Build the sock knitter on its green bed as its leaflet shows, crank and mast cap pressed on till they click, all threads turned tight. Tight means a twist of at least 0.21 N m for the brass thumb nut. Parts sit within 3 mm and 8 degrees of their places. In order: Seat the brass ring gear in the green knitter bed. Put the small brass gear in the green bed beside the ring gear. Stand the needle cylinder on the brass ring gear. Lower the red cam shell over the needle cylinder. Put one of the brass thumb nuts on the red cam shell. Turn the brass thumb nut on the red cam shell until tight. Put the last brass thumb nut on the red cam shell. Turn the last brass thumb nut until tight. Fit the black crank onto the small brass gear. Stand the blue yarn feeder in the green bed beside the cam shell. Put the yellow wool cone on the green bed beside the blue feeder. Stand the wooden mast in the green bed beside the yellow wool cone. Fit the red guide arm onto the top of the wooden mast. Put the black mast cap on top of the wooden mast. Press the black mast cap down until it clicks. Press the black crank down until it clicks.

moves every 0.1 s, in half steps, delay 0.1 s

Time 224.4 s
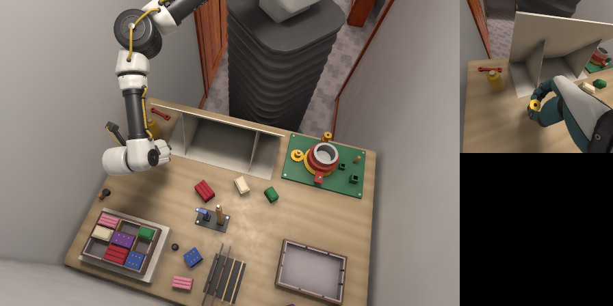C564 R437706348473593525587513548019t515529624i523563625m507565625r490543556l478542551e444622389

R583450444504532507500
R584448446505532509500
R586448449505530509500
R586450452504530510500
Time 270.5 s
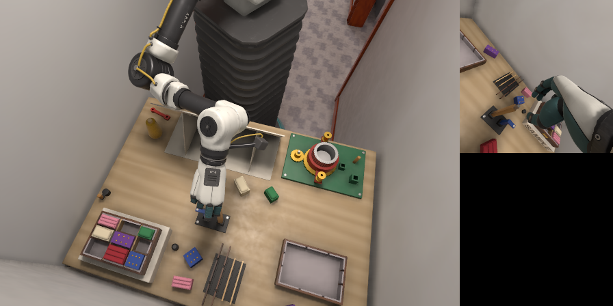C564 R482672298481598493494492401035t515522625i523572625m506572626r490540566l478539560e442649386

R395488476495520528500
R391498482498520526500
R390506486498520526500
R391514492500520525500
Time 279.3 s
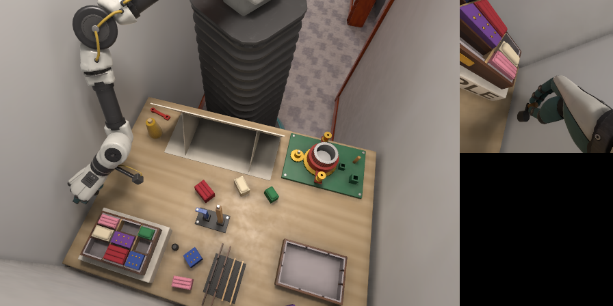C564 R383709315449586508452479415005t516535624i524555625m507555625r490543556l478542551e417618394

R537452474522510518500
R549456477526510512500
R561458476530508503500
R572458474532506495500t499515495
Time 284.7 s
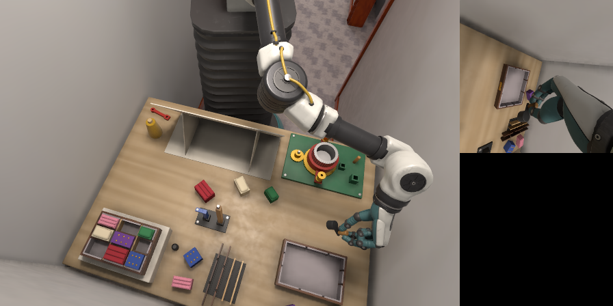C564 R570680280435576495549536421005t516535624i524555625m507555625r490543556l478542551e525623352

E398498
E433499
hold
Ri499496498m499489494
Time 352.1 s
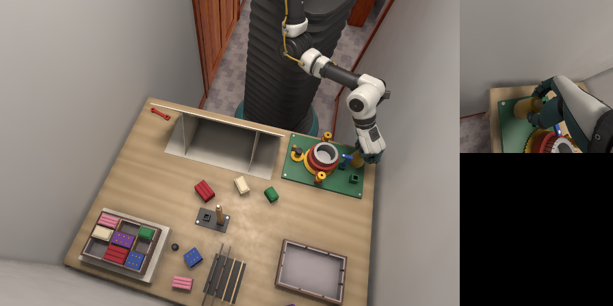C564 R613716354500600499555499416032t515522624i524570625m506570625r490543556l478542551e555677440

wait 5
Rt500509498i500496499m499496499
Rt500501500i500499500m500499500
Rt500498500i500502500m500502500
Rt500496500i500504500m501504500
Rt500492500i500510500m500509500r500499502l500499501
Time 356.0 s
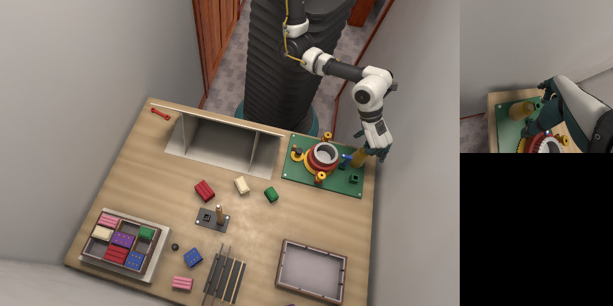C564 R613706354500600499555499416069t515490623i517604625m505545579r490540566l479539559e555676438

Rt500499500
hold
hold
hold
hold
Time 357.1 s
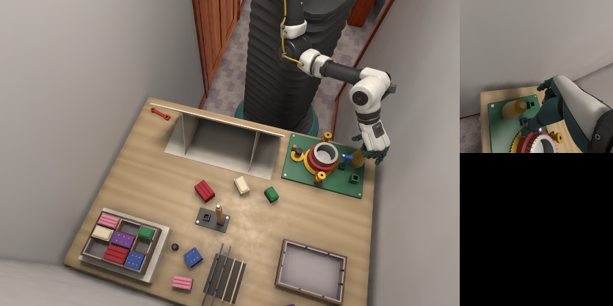C564 R606703348499600498551499414059t515496625i515597626m506544574r490540566l479539559e549674431

R422470437500518504500t500507500i500492500
R418470437498518504500t500506499i500496500
R416470441500518504500t500505499i500492500
R413470444500518504500t500502499i500497499
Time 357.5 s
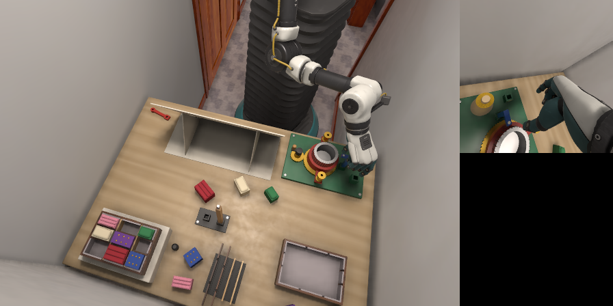C564 R592698336497600499541501409049t515503625i515590626m506544574r490540566l479539559e541670423

R411472446500520504500t500508500i500497500
R409474448500520504500t500503500i500496500
R408474451500520504500t500504500i500495500
R406474453500520502500t500503500
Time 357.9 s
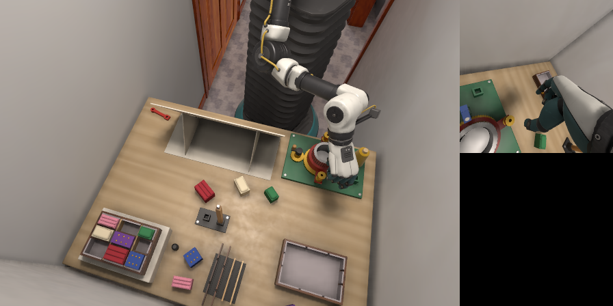C564 R573693324494600501528502404040t515509625i515586626m506544574r490540566l479539559e529662415

R404476455500520502500t500508500i500495500
R402478457500520500500t500508500i500495500
R403478461502520500500t500508500i500495500
R401478465500520500500t500502500i500495500
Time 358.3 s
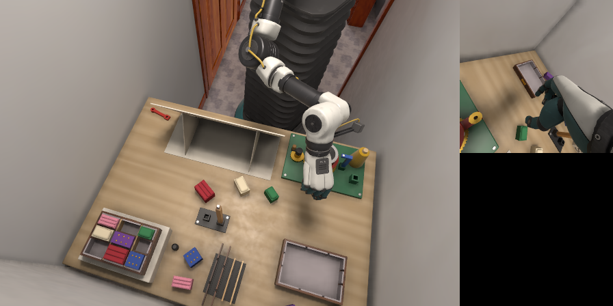C564 R553689314494600502514503401031t515516625i515579625m506544574r490540566l479539559e518653409

R399478468500520500500t500503500i500495500
R396480472500522498500i500497500
R398480476500522498500t500508499i500492499m500500498r500500499l500500499
R397480478498522498500t500503499i500497499m499500500r500500501l500499500
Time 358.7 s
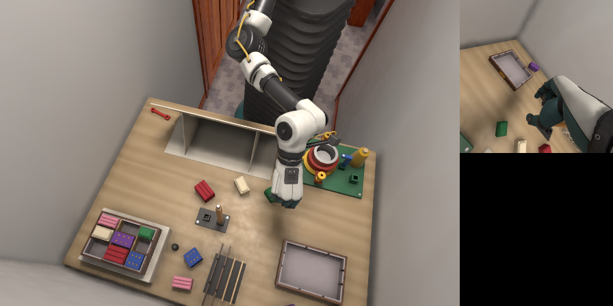C564 R532685307495600504499504400024t515520625i515574625m506543574r490540566l479539559e508643406

R395478480498520498500t500499500i499500500m500500501r500500501
R393478485496522497500t500497500m500500501l500500501
R394478488496522497500i500502501
R400480492496520498500
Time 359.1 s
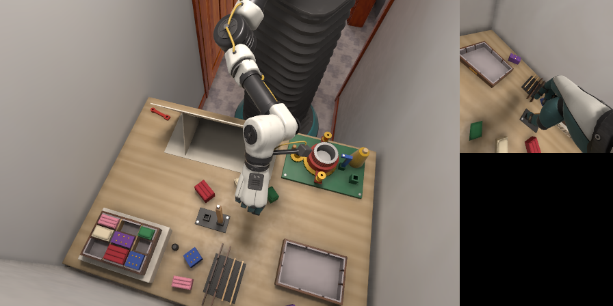C564 R510682302498600503484503401021t515522624i515572625m506543574r490540566l479539559e500634405

R409480495496518498500
R432484500496514498500
R452488502496510500500
R476492505
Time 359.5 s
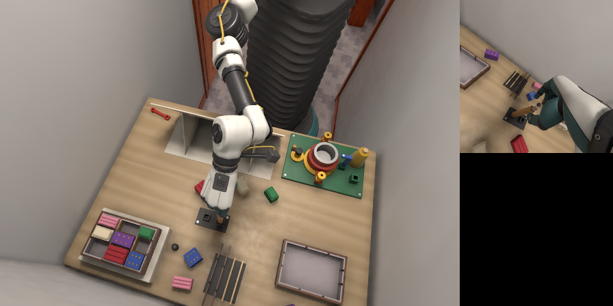C564 R491679300500600500471500404022t515521624i515573626m506543574r490540566l479539560e495626405

hold
R503496506500500500500
hold
hold
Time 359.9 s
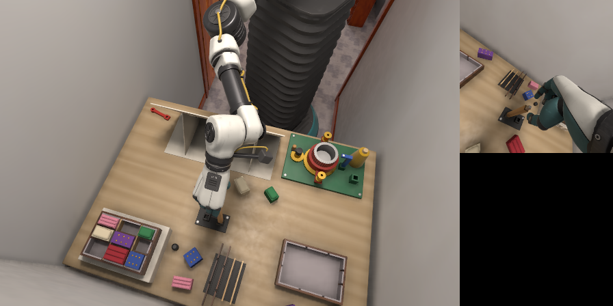C564 R489678299500600500470500405022t515521624i515573626m506543574r490540566l479539560e495626405

hold
hold
R503496508
R503496510
hold
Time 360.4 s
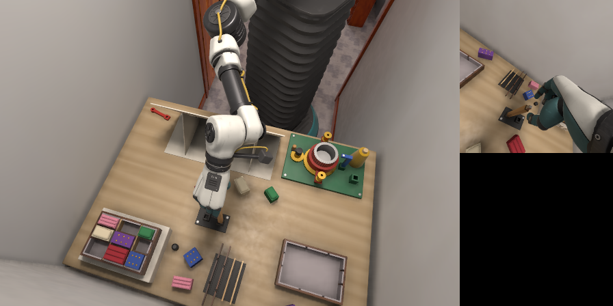C564 R489679300500600500470500405022t515521624i515573626m506543574r490540566l479539560e495626405

hold
R503494506
hold
R501500506
R499514506500502500500
R498528504t500502500i500496499
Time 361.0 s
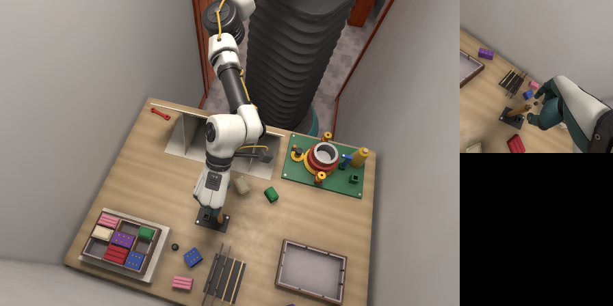C564 R489679300500600500470500405022t515521624i515573626m506543574r490540566l479539560e494625406

R500540504500502500500t501509499i501490498m500500498r500500498l500500498
R500540504t500502500i500497500m500501500r500500499l501500500
R502534504t500507499i500493499m500500499r500500498l500500499
R503524506t499498501i499503501m500500501r500500501l500500501
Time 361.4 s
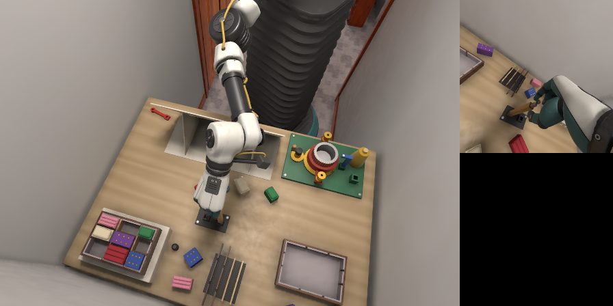C564 R488687300500600500468500405013t516526624i516566625m506544573r490540565l479539559e499632405

R503518506
R501510506m500500501
hold
hold
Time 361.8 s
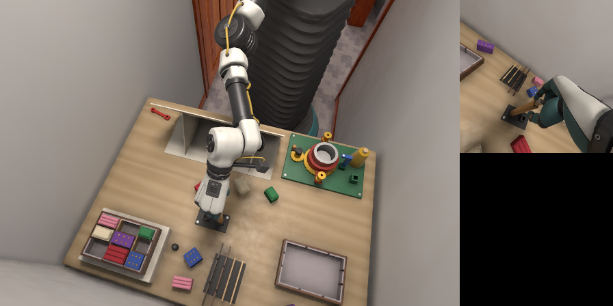C564 R488692300500600500469500405016t515525625i515569625m506544574r490540566l478539560e502635404

hold
Rt500507500i500495500
hold
Ri500494500
Rt500505500i500494500
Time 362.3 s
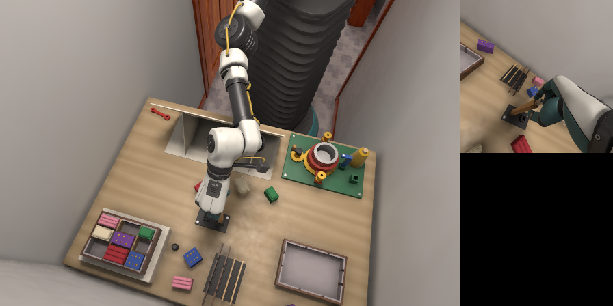C564 R488692300500600500468500405010t515529625i515565626m506544574r490540566l478539560e502635404

Rt500505500i500494500
Rt500505500i501494500
Rt500502500i500497500
Rt501508497i502492497m500500499r500500499l500500499
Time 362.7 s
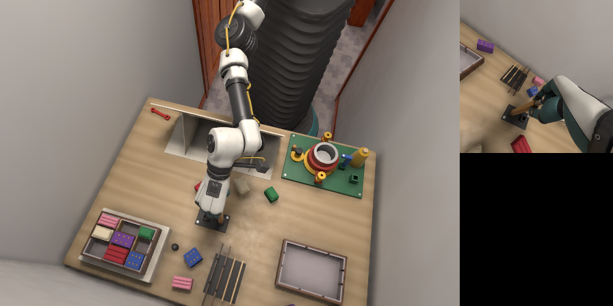C564 R488692300500600500468500405003t515534625i515560626m506544574r490540566l478539560e502635405

Rt502515494i503485494m500500497r500500497l501500497
Rt502521491i503480491
Rt502520492i503481492m500500497r500500497
Rt502520493m500500497r500500497l501500498
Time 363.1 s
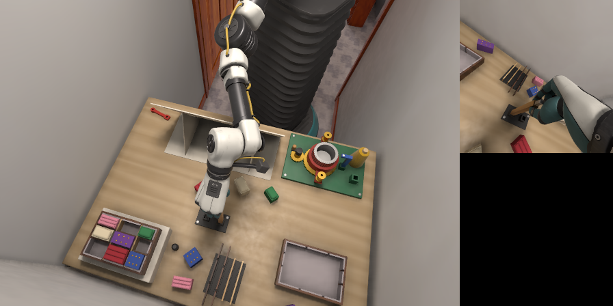C564 R488692300500600500468500405001t515535624i516558625m506544571r490540563l479539557e502635405

Rm500500497l500500498
Rm500500497r500500497l500500498
Ri502481492m500500497r500500497l500500498
R501490506500502500500
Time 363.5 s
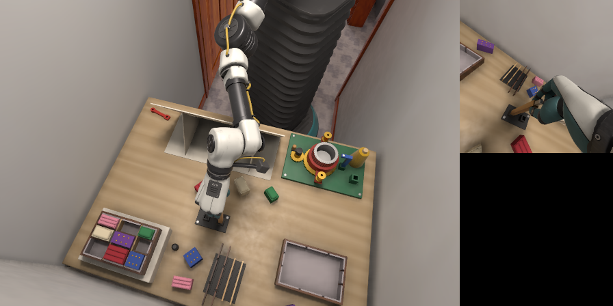C564 R488692300500600500468500405001t515535624i517558625m506544568r491540561l479539555e502635405

R501480506t503520493m500500497r500501497l500501498
R501468506
R503462506
R503454506m500501498r499501499l500501499
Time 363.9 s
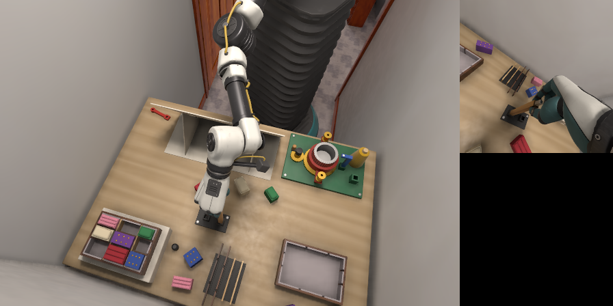C564 R488689300500600500468500405001t515535624i517558625m507544565r491541557l479540552e501633405

R503444506
R513434505500496500500
R541432503500488500500t504520492r500502499l500501499
R571442504500476498500
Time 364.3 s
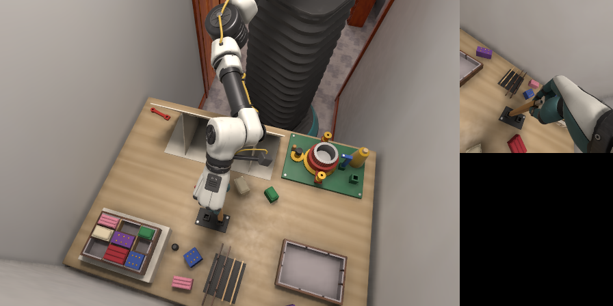C564 R490677300500600500469500405001t515535624i517558625m507545563r490541557l478541552e494625405

R597462505502468498500
R612480509504464498500
R620492512504462498500
R619496516504460498500
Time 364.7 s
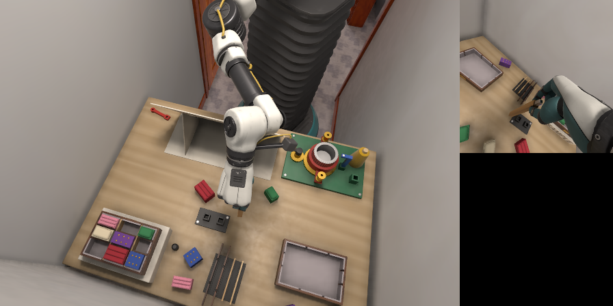C564 R507671300501600501488501401001t515535624i517558625m507545563r490543556l478542551e496625404

R617500520504460498500
R615500522502460500500
R612500527502460500500
R612500531502460500500
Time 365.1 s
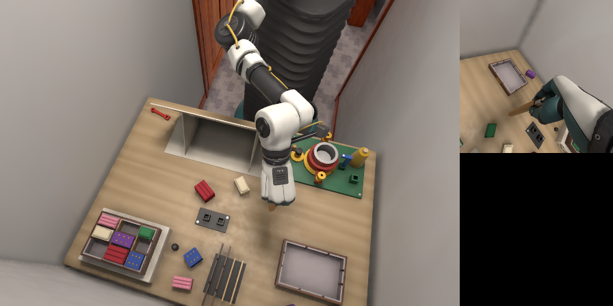C564 R531672303501600504516504401001t515535624i517558625m507545563r490543556l478542551e504633403

R611500533504460498500
R609500535502460498500
R607498540502460500500
R606498544500460500500
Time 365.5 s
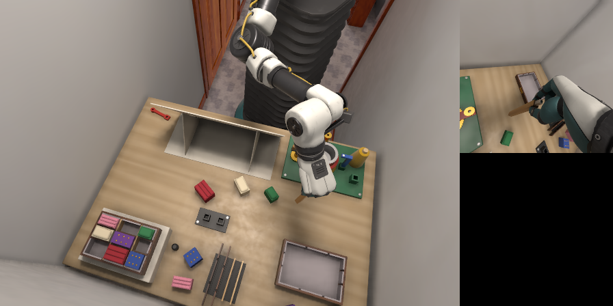C564 R553672309500600506543505410001t515535624i517558625m507545563r490543556l478542551e514641402

R602496544500460498500
R600496546500460498500
R598494549500460498500
R599494553498460498500
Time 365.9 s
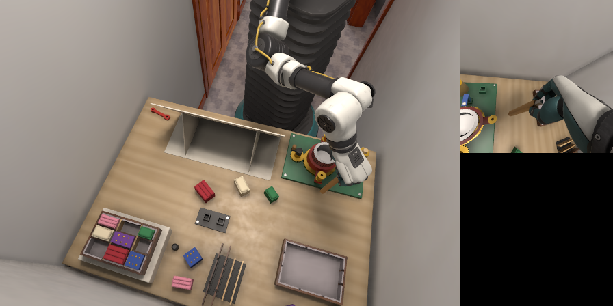C564 R577672319498600505570505428001t515535624i517558625m507545563r490543556l478542551e529648402

R595496555498460498500
R591498556496462498500
R589500558496462497500
R577506551496466497500
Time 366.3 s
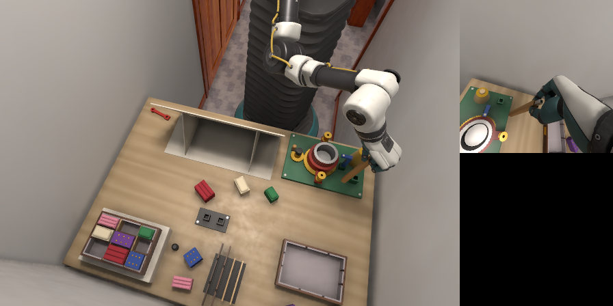C564 R595672328498600503585503448001t515535624i517558625m507545563r490543556l478542551e539652403

R555520540498474496500t504519493
R531530524498486498500
R512534513
R501526506
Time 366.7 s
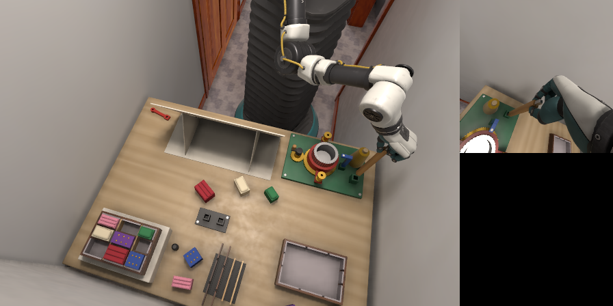C564 R607677336500600500594500465001t516535624i517558625m507545563r490543556l478542551e547656407

R498514504
R500500502
hold
hold
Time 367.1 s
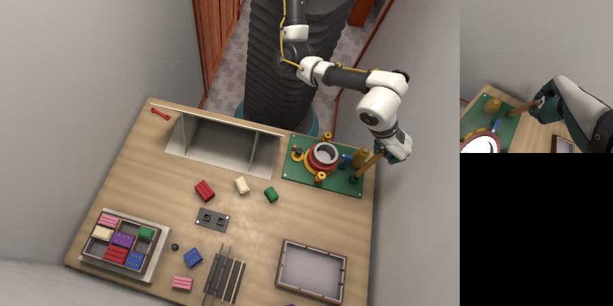C564 R607681336500600500594500465001t517535624i517558625m507545563r490543556l478542551e547658408

hold
hold
R498496500
hold
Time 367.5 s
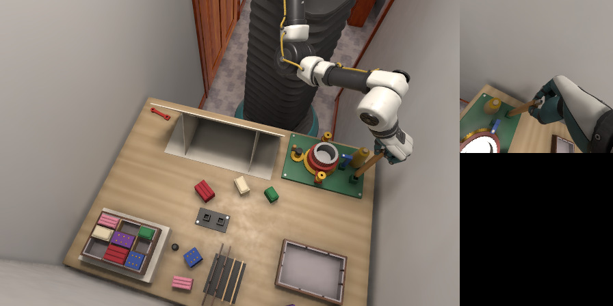C564 R607681336500600500594500465001t517535624i517558625m507545563r490543556l478542551e547658408

hold
hold
R502498500
R505502495
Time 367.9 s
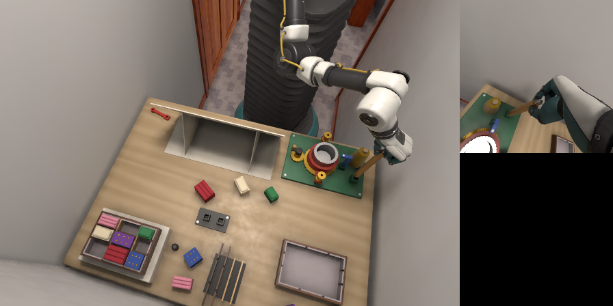C564 R607681336500600500594500465001t517535624i517558625m507545563r490543556l478542551e547657408

hold
R502498500
hold
hold
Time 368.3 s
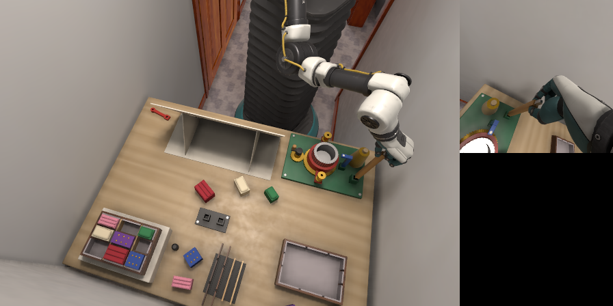C564 R608681335500600500594500465001t517535624i517558625m507545563r490543556l478542551e548657408

R497498504
R496498502
hold
hold
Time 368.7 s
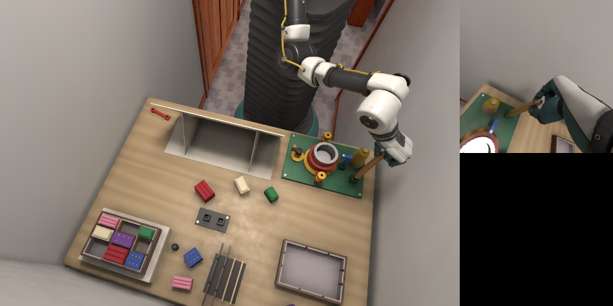C564 R607682335500600500594500465001t517535624i517558625m507545563r490543556l478542551e548657408

R500496504
hold
hold
hold
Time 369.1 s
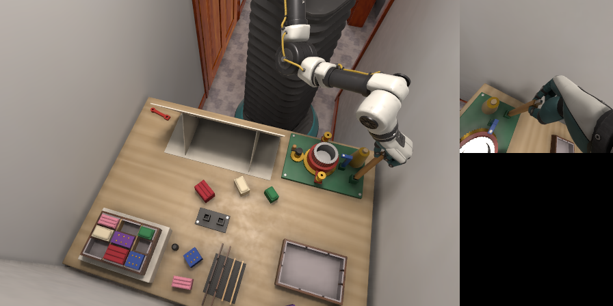C564 R607682335500600500594500465001t517535624i517558625m507545563r490543556l478542551e548657408

R500504504t501520493
R500510504
R500514504
R500510502
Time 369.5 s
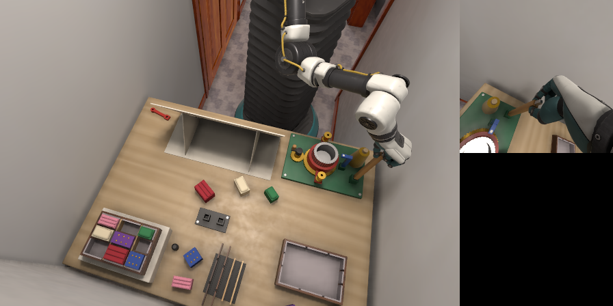C564 R607683335500600500594500465001t516535624i517558625m507545563r490543556l478542551e548658408

hold
R500498504
R500496504
hold
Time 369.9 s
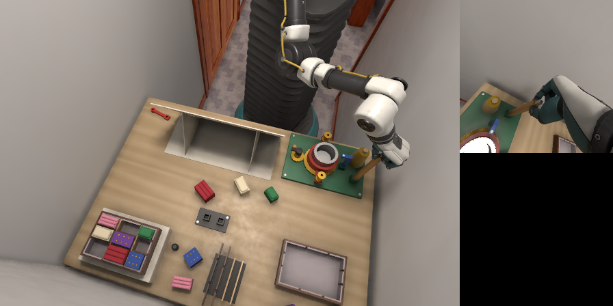C564 R607685335500600500594500465001t516535624i517558625m507545563r490543556l478542551e548658409

R500498502
R500510502
R500522502
R500524504
R500518504
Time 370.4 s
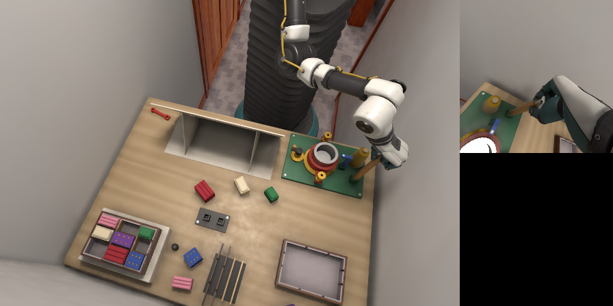C564 R607688335500600500594500465001t516535624i517558625m507545563r490543556l478542551e548659409

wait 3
Rt502515495i502485495
Rt501505499i501495499
Rt500499500i500501500
Rt500497500i500503500
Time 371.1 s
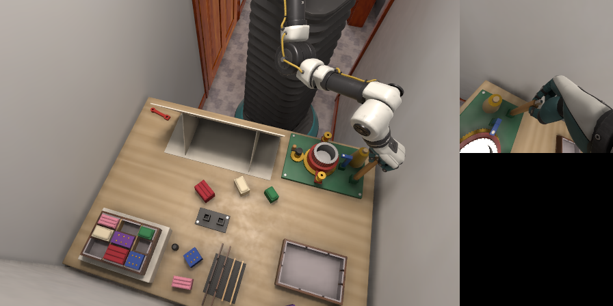C564 R607690335500600500594500465002t516534625i517559626m507545563r490543556l478542551e548659410

Rt500495500i499505500
Rt500492499i499508499m500498503r500498504l500498504
Rt500494500i499506500m500497505r500499504l500499503
Rt499497500i499503500m500500506r500498507l501498506
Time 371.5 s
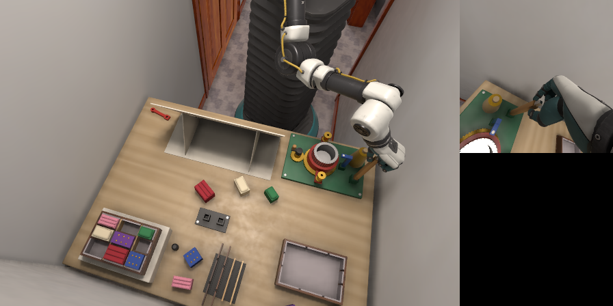C564 R607690335500600500594500465013t516527624i516567625m507543566r490541559l478541554e548659410

Rm500500506l500500503
Rm500501505r500500504l500500503
Rm500500505r500500502l500500502
Rm500500502r500500502
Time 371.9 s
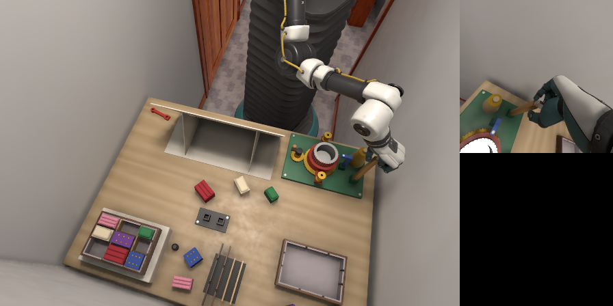C564 R607690335500600500594500465014t515526624i515568626m507543572r490541564l478540558e548659410

Rm500500502
Rr500500501l501500501
hold
Rl500499501
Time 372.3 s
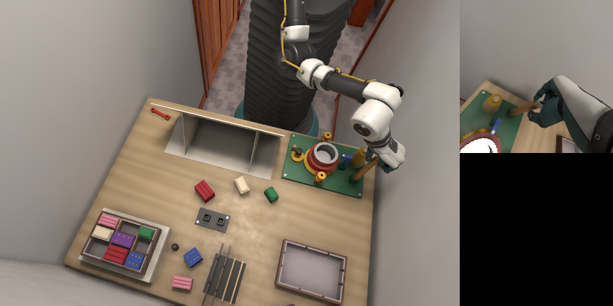C564 R607690335500600500594500465014t515526624i515567626m507543574r490541565l479540559e548659410

Rl500499501
hold
hold
hold
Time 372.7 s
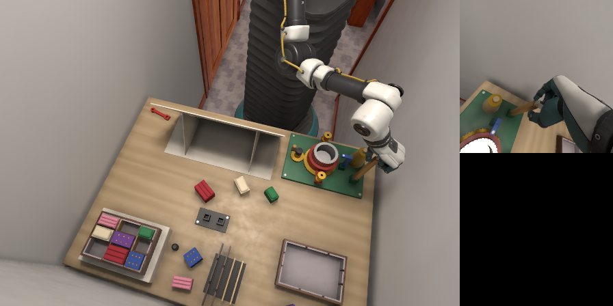C564 R607690335500600500594500465014t515526624i515567626m507543574r490541566l479539560e548659410

hold
hold
R500484502
R500470502
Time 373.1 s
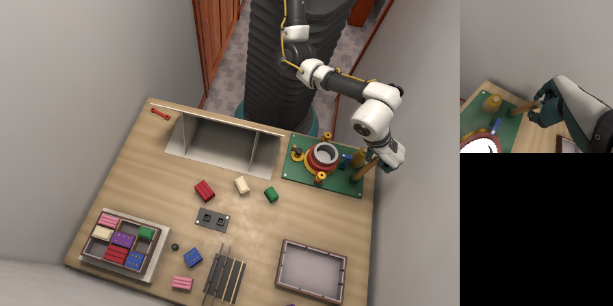C564 R607690335500600500594500465014t515526624i515567626m507543574r490541566l479539560e548659410

R500454504
R498446504
R498448504
R500460502
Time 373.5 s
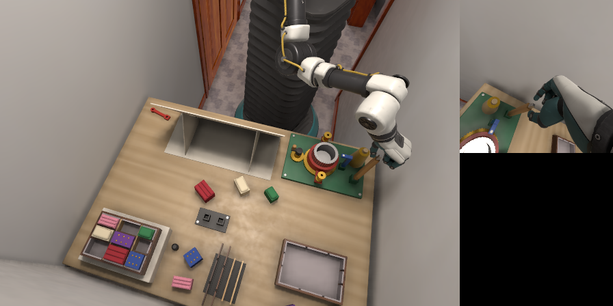C564 R607682335500600500594500465014t515526624i515567626m507543574r490541566l479539560e548658408

R500478504
hold
hold
R500496502
hold
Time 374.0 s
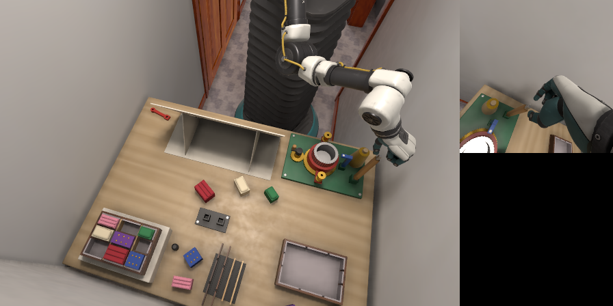C564 R607678335500600500594500465014t515526624i515567626m507543574r490541566l479539560e548656407

hold
R500496504t500495501i499507501
Rt500483502i499519502
Rt500470501i500531500
Rt500468498i501530497
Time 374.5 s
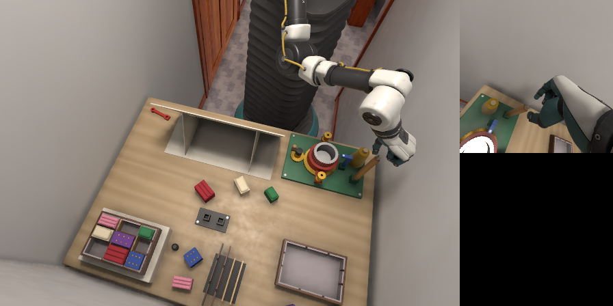C564 R607678335500600500594500465024t515521626i514575627m507543574r490541566l479539560e548656407

Rt500478496
hold
hold
hold
